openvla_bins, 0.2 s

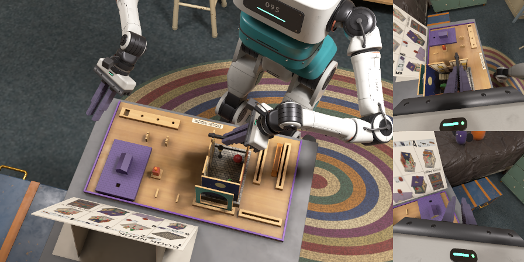R -317 -51 1555, -52 78 35, -69 -62 36, 18. L 94 24 1517, -58 25 78, 24 -86 45, 7. Base. Camera 1550, -2 -48 -88

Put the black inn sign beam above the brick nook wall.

128 128 128 128 128 128 35 129 133 136 128 128 128 1 128 128 128
